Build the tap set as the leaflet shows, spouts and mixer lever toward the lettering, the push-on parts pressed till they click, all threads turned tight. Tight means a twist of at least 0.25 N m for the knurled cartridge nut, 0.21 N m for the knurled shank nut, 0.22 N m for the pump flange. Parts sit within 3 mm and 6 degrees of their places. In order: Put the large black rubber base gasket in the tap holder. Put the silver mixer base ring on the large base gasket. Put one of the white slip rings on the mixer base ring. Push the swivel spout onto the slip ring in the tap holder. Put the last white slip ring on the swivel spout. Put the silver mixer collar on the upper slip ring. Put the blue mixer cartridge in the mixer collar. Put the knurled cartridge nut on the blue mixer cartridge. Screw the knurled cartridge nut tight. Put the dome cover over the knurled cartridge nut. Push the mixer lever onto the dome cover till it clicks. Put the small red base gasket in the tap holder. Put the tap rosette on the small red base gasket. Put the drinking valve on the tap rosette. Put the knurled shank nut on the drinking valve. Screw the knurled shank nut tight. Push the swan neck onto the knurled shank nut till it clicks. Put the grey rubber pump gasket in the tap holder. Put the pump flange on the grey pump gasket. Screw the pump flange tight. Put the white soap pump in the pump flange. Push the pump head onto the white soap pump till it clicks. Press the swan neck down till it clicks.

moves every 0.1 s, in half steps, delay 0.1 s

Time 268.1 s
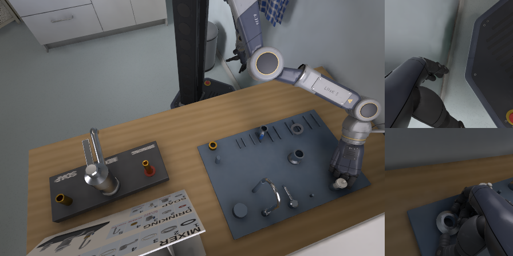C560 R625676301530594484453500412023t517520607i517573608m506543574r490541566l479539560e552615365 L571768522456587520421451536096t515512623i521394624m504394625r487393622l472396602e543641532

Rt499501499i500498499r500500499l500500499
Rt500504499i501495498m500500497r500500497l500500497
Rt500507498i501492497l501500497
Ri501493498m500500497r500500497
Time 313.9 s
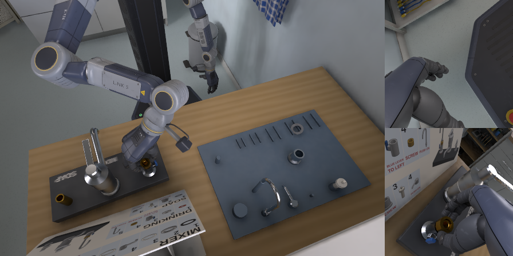C560 R466649305500600500415500447023t515527624i524565625m506566625r490541560l479540555e417600350 L521768482473587540451451572096t515512623i521394624m504394625r487393622l472396602e502641505

R498498502500494500500t500502500i500499500
R498498502500486500500t500499500i500501500m500501500
R498498502500472500500t500498499i500502500m500502500
R500498502500442500500t500497499i500503500m500504500e448490507
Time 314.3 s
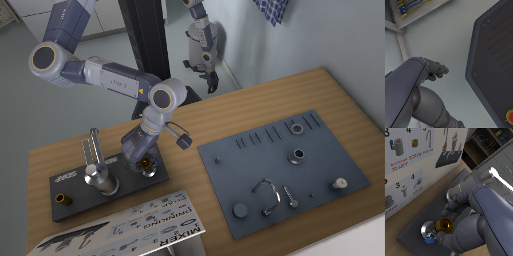C560 R466649305500600500422500437026t516525625i524566625m506566625r490541560l479540555e414600351 L521768482473587540451451572096t515512623i521394624m504394625r487393622l472396602e502641505

R500498502500414500500t500497500i500504500e419480514
R498498502500402500500
R498498502500398500500i500502500r500500502l500500502e405482533
R500498502500398498500m500501501l500499503
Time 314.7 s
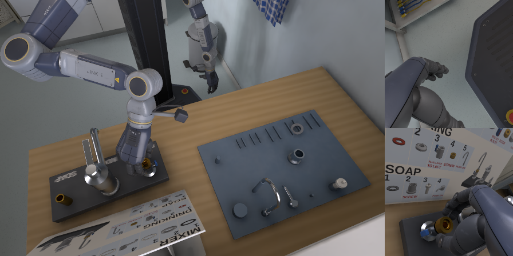C560 R465649304499600500483500402033t516522625i524570625m506570625r490541561l479540555e395596356 L521768482473587540451451572096t515512623i521394624m504394625r487393622l472396602e502641505

R500498504500400498500t499500500r500500503l500498503e423474537
R500498504500408498500l500499503e440460528
R500498502500418498500r500500502e459452516
R500498500500424498500r500500502
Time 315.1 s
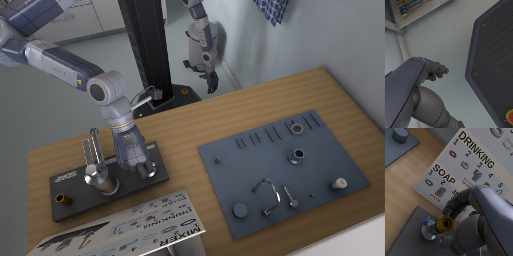C560 R465649305499600500551500414033t515522625i524570625m506571626r490541564l478539559e382587362 L521768482473587540451451572096t515512623i521394624m504394625r487393622l472396602e502641505

R500496500500430498500
R500496498500434498500r500499501
R502496500500434498500r500499501
R502498502500430500500
